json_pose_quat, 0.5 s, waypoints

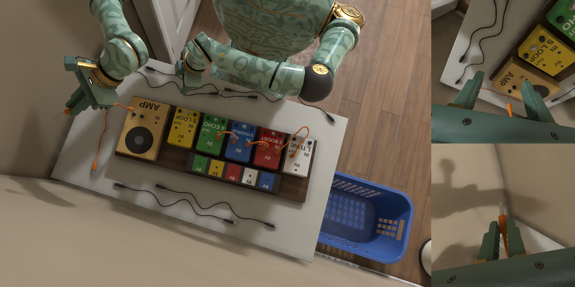R 695 -297 1213, 69 -50 -52, -59 -81 -1, 12. L 455 -141 1003, 17 -30 -94, 87 50 0, 58. Base. Camera 747 107 1944, -16 -7 -98, -42 91 0
{"right": {"position": [0.695, -0.297, 1.213], "rotation": [0.148, 0.828, -0.272, 0.468], "gripper": 0.012}, "left": {"position": [0.455, -0.141, 1.003], "rotation": [0.149, 0.494, 0.852, -0.089], "gripper": 0.058}, "base": [0.000, 0.000, 0.000]}

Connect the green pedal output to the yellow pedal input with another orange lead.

{"right": {"position": [0.694, -0.294, 1.214], "rotation": [0.149, 0.827, -0.272, 0.469], "gripper": 0.000}, "left": {"position": [0.455, -0.139, 1.003], "rotation": [0.151, 0.494, 0.852, -0.090]}, "base": [-0.039, 0.104, -0.098]}
